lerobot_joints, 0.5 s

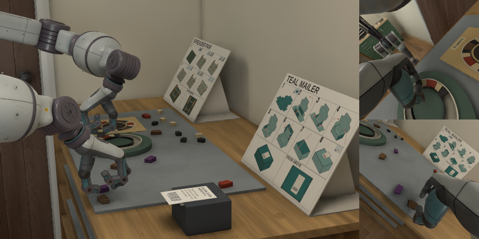R joints 75 76 -90 117 52 -38 34, 579 -337 932, 0 1 -100, 92 38 1, 14, tips 24 34 133, 26 82 135, 9 54 93. L joints 80 36 -85 97 97 -103 -125, 559 134 942, 11 -1 -99, 98 -13 11, 7, tips 24 -37 133, 27 -74 135, 9 -55 81. Torso joints 554. Base. Camera 611 -1756 1506, 11 96 -27, 99 -12 -2
{"right_j1.pos": 75.4, "right_j2.pos": 75.6, "right_j3.pos": -89.8, "right_j4.pos": 116.9, "right_j5.pos": 52.2, "right_j6.pos": -38.1, "right_j7.pos": 34.3, "right_grip.pos": 12, "right_thumb_x.pos": 23.8, "right_thumb_y.pos": 34.2, "right_thumb_z.pos": 133.3, "right_index_x.pos": 25.9, "right_index_y.pos": 82.2, "right_index_z.pos": 135.0, "right_middle_x.pos": 8.7, "right_middle_y.pos": 54.4, "right_middle_z.pos": 92.7, "left_j1.pos": 79.7, "left_j2.pos": 36.2, "left_j3.pos": -84.9, "left_j4.pos": 96.6, "left_j5.pos": 97.1, "left_j6.pos": -103.3, "left_j7.pos": -125.5, "left_grip.pos": 6, "left_thumb_x.pos": 24.4, "left_thumb_y.pos": -37.4, "left_thumb_z.pos": 133.4, "left_index_x.pos": 26.7, "left_index_y.pos": -74.5, "left_index_z.pos": 134.9, "left_middle_x.pos": 8.6, "left_middle_y.pos": -54.9, "left_middle_z.pos": 81.1, "t1.pos": 553.8, "forward.pos": 0.0, "left.pos": 0.0, "turn_left.pos": 0.0}

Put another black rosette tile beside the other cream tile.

{"right_j1.pos": 75.2, "right_j2.pos": 75.5, "right_j3.pos": -89.9, "right_j4.pos": 116.7, "right_j5.pos": 52.1, "right_j6.pos": -38.0, "right_j7.pos": 34.4, "right_grip.pos": 11, "right_thumb_x.pos": 23.9, "right_thumb_y.pos": 34.3, "right_thumb_z.pos": 133.3, "right_index_x.pos": 25.9, "right_index_y.pos": 82.3, "right_index_z.pos": 134.9, "right_middle_x.pos": 8.7, "right_middle_y.pos": 54.5, "right_middle_z.pos": 92.8, "left_j1.pos": 80.3, "left_j2.pos": 35.8, "left_j3.pos": -86.5, "left_j4.pos": 96.6, "left_j5.pos": 97.3, "left_j6.pos": -102.5, "left_j7.pos": -126.9, "left_grip.pos": 0, "left_thumb_x.pos": 24.2, "left_thumb_y.pos": -40.5, "left_thumb_z.pos": 132.0, "left_index_x.pos": 26.9, "left_index_y.pos": -71.3, "left_index_z.pos": 133.5, "left_middle_x.pos": 8.6, "left_middle_y.pos": -55.0, "left_middle_z.pos": 81.1, "t1.pos": 554.7, "forward.pos": 0.0, "left.pos": 0.0, "turn_left.pos": 0.0}
